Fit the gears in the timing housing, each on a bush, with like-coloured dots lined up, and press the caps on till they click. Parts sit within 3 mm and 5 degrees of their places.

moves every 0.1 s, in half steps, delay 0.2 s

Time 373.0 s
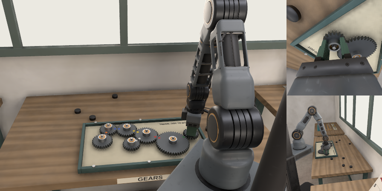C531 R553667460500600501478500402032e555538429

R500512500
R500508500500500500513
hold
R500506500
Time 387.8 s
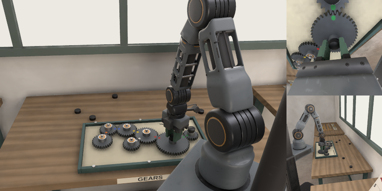C531 R533664447499600500565501424029e543534421

hold
hold
hold
hold
hold
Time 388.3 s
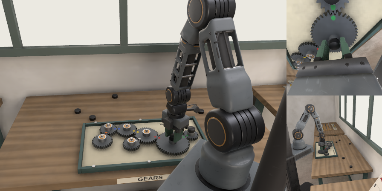C531 R533664447499600499565500424038e543534421

hold
hold
R500482500
R500468500502500499460
R500474500502500499460
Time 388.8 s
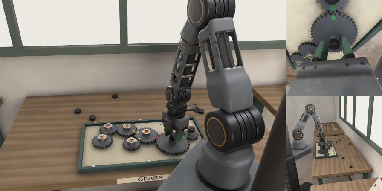C531 R533664447499600499565500424042e543534421

R500492500500500498460
hold
R500500500500500500465
hold
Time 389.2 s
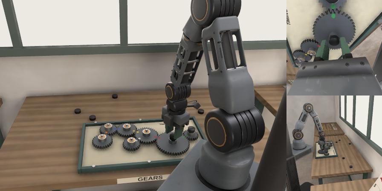C531 R533660447500600500565500424031e545531417

hold
hold
R500502500
R500506500
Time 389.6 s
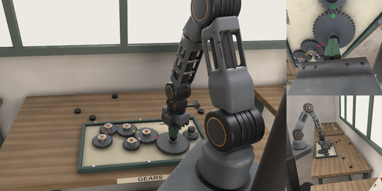C531 R533660447500600500565500424000e545531417

R500514500
R500518500
R500520500
R500524500
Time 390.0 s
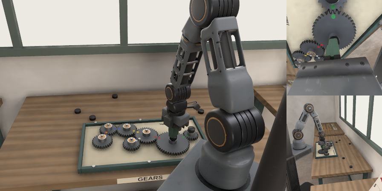C531 R533661447500600500565500424000e544532418

R500528500
R500530500
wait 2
R501498502
R510468510
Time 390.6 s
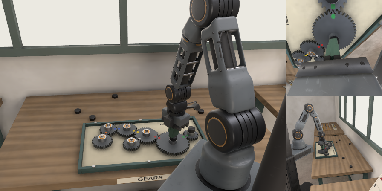C531 R533661447500600501565501424000e544532418

R542452539
R577456565500500500540
R596476584500500500540
R599490588500500500540
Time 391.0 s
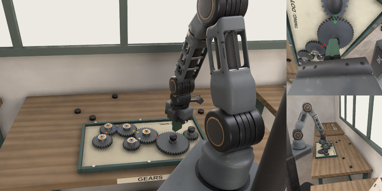C531 R539655452500600500565500424000e548530414

R603498589500500500540
R604504590500500498536
R603510589500500498500
R603514589
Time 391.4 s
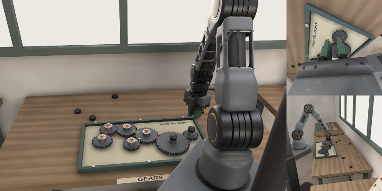C531 R559653470499600500565500424024e558532421

R603518589
R603518589
R601518589
R599520588
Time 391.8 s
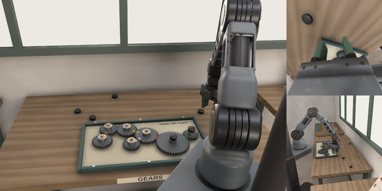C531 R581656489500600500565500424046e568541433

R602520591
R601520589
R597518586
R592518583
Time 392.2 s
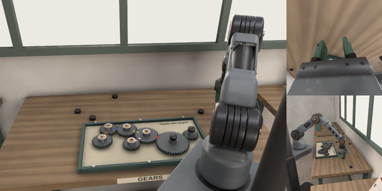C531 R602660507500600500565500424046e579555443

R576516569
R558512550
R532506530
hold
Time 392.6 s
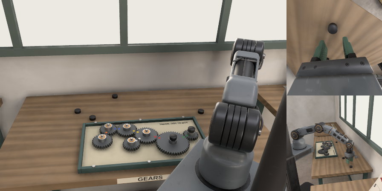C531 R619664522500600499565500424046e588576451

hold
hold
R500520500
R500542500
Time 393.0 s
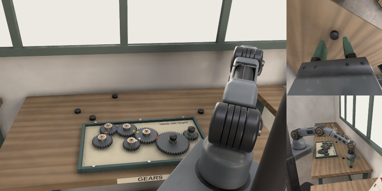C531 R622664525500600500565500424046e590584453

R500554500
R500548500502500500460
R500532500502500500460
R500516500500500500460
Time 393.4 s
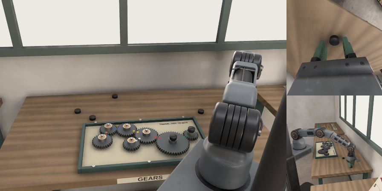C531 R622672525500600500565500424046e590588453

hold
R500500500500500500464
hold
hold
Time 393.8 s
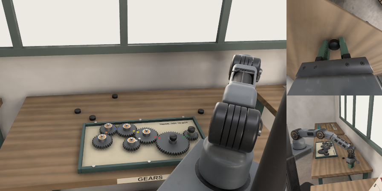C531 R622676525500600500565500424029e590592454

hold
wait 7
R491472494
R477446484500498500500
R444442467500496500500
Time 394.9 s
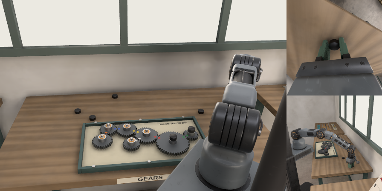C531 R622675525500600500565500424029e590592454

R411458449500494502500
R393468440500492502500
R388474435498492500500
R384480432498492500500
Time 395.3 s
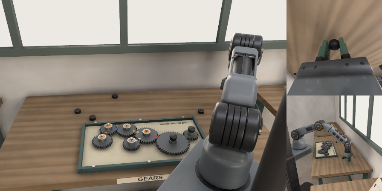C531 R609665517500600501567501426029e585571450

R384484432498494501500
R386486433498494501500
R386488435498492501500
R382492434500492502500
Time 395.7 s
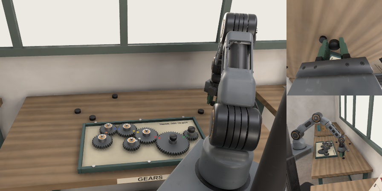C531 R585660503500600500571500429029e573553444

R382494432500494502500
R384496432498494501500
R384496434498492501500
R383498436500492502500
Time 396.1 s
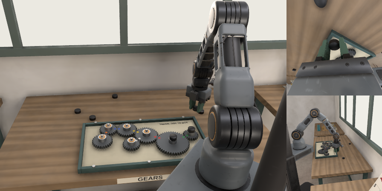C531 R561658489499600500574501433029e561543436

R384498434500492502500
R384498434498492501500
R386496435498492501500
R384498434500494502500
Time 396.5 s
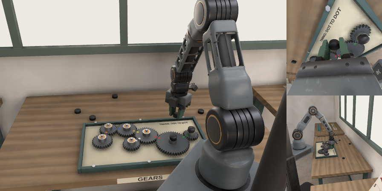C531 R536658475499600500578501438029e549538429

R385500437500494502500
R405504447498494501500
R434506464
R465506484500498500500
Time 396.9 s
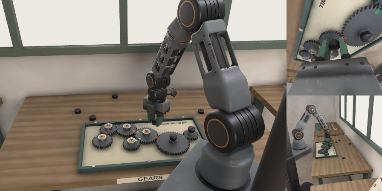C531 R513657461499600499581501441029e537536422

R485504494
hold
hold
hold
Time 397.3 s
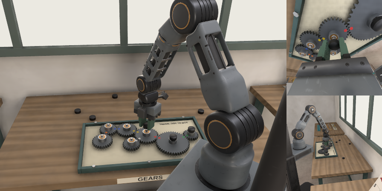C531 R506658458499600499582500443029e533537420

hold
R500500502
hold
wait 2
R500512500498500501500
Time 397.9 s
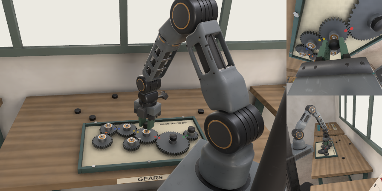C531 R506658458499600499582500443029e533537420

R500524502
R500526502
R500522500
hold
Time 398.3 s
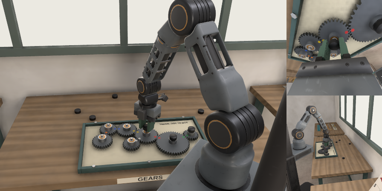C531 R506662458498600498582500443029e532539422

hold
hold
hold
R500500500
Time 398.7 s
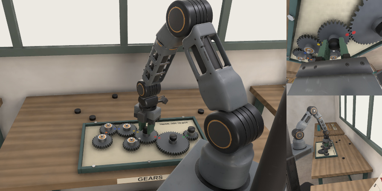C531 R506664458498600498582500443029e531540424

hold
R500500500500500502513
hold
R500500500500500500500
hold
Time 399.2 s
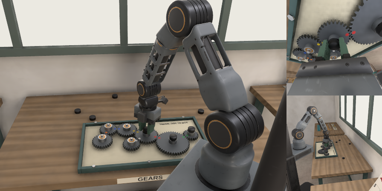C531 R506664458498600498582501443029e531540424

hold
hold
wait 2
R500482500502500499500
R500468500505502497460
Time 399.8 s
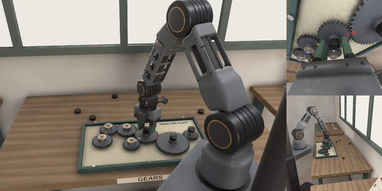C531 R506664458498600498582501443042e531540424

R500474500503502497460
R500492500500500498460
R500500502
hold
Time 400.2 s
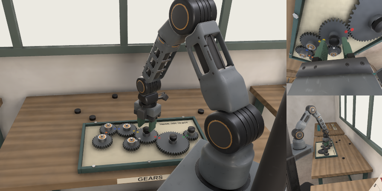C531 R507660458499600500581500442042e532538421

R500500498500500500467
R500500500
hold
hold
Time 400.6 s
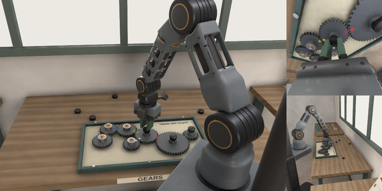C531 R506660458500600500582500442015e532538421

hold
hold
R500506500
R500514500
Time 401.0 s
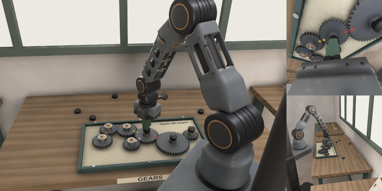C531 R506660458500600500582500442000e532538421

R500520500
R500520500
R500526500
R500530500
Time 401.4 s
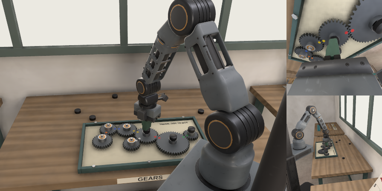C531 R507661458499600500582501442000e531539422

R500532500
hold
hold
R500500500
R509472506
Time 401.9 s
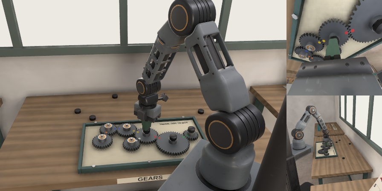C531 R507661458499600500582501442000e531539422

R540452530
R576452554502500500540
R596476573500500500540
R603498579500500500540
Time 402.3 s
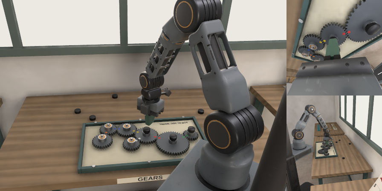C531 R512655462500600500582500442000e535536420

R603512577500500500540
R603516577500500498540
R605520580500500498540
R603522577
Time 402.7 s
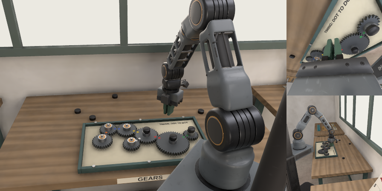C531 R533654478499600500582501442011e545537426

R603524577
R603524577
R603524579
R599522576
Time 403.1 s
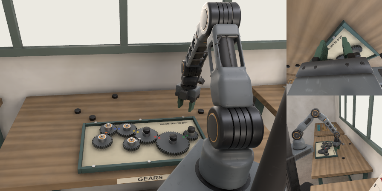C531 R555659494499600500582500442046e555544437

R582518562
R558514544
R528508521
R508502508
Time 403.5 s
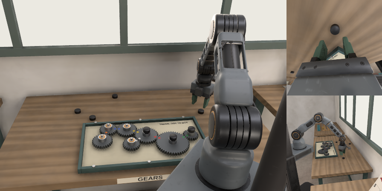C531 R573663508499600500582500442046e565555446

hold
hold
R500522500500502500500
R500542500
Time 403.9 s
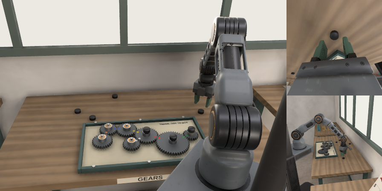C531 R576664510500600500582500442046e567557447

R500554500500502498500
R500548500502500499460
R499534498502500500460
R500516500500500500460
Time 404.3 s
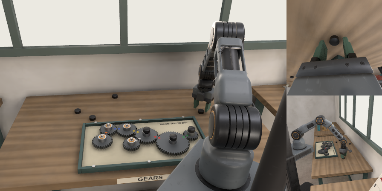C531 R576672510501600500581500441046e567562450

hold
R500502500500500500460
hold
hold
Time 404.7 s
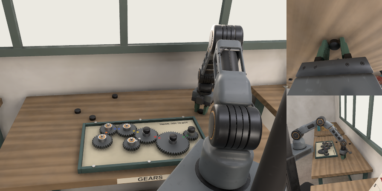C531 R576675510500600500581500441030e567564451

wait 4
R495472497
R488442489500498500500
R465422473500496500500
R439424453500496500500
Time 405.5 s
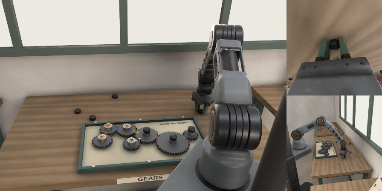C531 R575674510500600500581500441029e567563451

R418442438500496500500
R408464429500494500500
R404482427498494501500
R403488424498494501500
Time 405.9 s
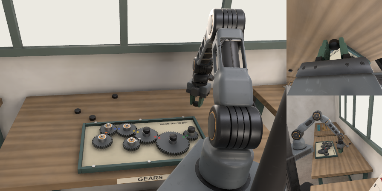C531 R564659501501600501582500443029e561548441

R401490422500494500500
R401490424500494500500
R403492424
R403492424498496501500
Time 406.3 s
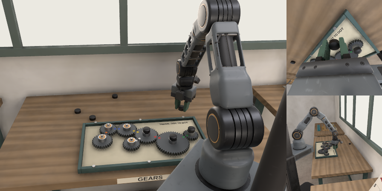C531 R544656486501600501585500447029e551540432

R403494424500494502500
R401498424500494502500
R402502426500494500500
R400506426500494500500
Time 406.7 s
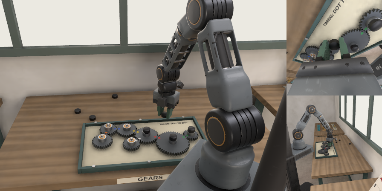C531 R523654470500600501587500450029e542535423

R403510424500494502500
R405514425498494501500
R423518441
R447520463
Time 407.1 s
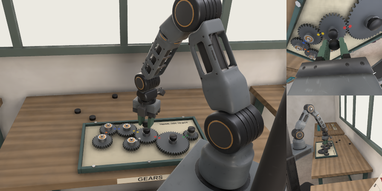C531 R503655454500600501589500454029e532535416

R473516482500498502500
hold
hold
hold
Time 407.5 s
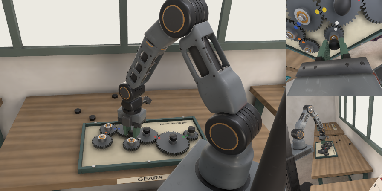C531 R491658445500600501590500456029e525537413

R500512502500502498500
R500524500
R498528500
R500522500502500500500
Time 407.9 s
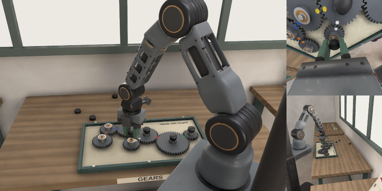C531 R492659445500600501590500456029e524538414

R500512500
hold
hold
R500500500500500500513
